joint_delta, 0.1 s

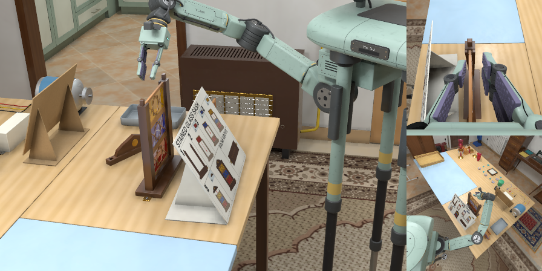R joints -2 110 -70 68 -46 82 -41, 570 499 385, -38 60 -71, 84 54 1, 26. Torso joints 604. Base. Camera -883 1512 1056, 68 -58 -45, -66 -75 -4

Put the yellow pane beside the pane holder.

R512476494548493472506500
